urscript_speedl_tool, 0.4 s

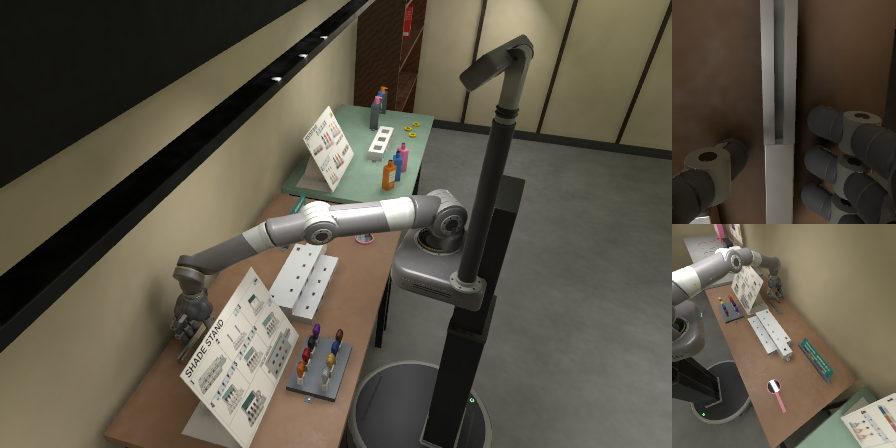R -417 1222 1087, -8 100 2, -93 -8 35, 40, tips 0 -38 177, 30 25 179, 0 25 179, -30 25 178. Base. Camera 2100, 2 58 81, 100 -3 0

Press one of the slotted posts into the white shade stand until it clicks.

speedl(in_tool([0.000, 0.000, 0.000, 0.00, 0.00, 0.00]), a=5)
rq_move(240)
set_thumb([0.000, 0.026, -0.009])
set_index([0.000, -0.014, -0.005])
set_middle([0.000, -0.013, -0.005])
set_ring([0.000, -0.013, -0.005])
set_base([0.000, 0.000, 0.000])
